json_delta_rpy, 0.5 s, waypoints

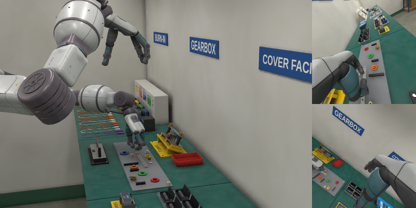R 630 -289 540, 0 0 -100, 100 0 0, 119, tips 21 -14 152, 30 130 154, 6 130 155. L 757 61 71, -1 -1 -100, -30 95 0, 7, tips 24 -39 133, 26 -78 135, 8 -54 93. Base. Camera 266 -1655 691, 32 92 -22, 94 -34 -2

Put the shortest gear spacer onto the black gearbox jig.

{"right": {"position": {"x": -0.2, "y": -0.3, "z": -0.1}, "rotation": {"roll": 0.1, "pitch": 0.0, "yaw": 0.0}}, "left": {"position": {"x": 58.3, "y": -53.6, "z": -16.7}, "rotation": {"roll": 1.6, "pitch": -0.2, "yaw": -6.0}, "thumb": {"thumb_x": 0.0, "thumb_y": 0.3, "thumb_z": 0.0}, "index": {"index_x": 0.0, "index_y": -0.5, "index_z": 0.0}, "middle": {"middle_x": -0.1, "middle_y": -0.3, "middle_z": -0.1}}, "base": {"forward": 0.1, "left": 0.1, "turn_left": 0.0}}
